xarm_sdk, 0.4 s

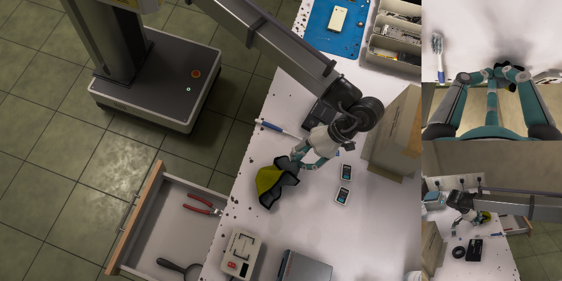R 757 -441 307, -37 -32 -87, -6 -93 36, 4, tips 0 -6 146, 10 8 145, -10 6 145. Camera 637 -836 1242, -14 35 -93, 93 36 0
arm.set_servo_cartesian([757.4, -441.2, 306.9, 157.4, 18.8, -11.5])
arm.set_gripper_position(22)
arm.move_thumb(0.0, -5.7, 145.8)
arm.move_index(9.5, 7.7, 145.1)
arm.move_middle(-9.6, 6.3, 145.3)

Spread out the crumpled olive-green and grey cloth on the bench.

arm.set_servo_cartesian([694.5, -477.4, 327.8, 169.5, 36.5, 22.8])
arm.set_gripper_position(165)
arm.move_thumb(0.0, 19.2, 127.4)
arm.move_index(-19.9, -11.1, 120.1)
arm.move_middle(21.3, -11.7, 119.2)
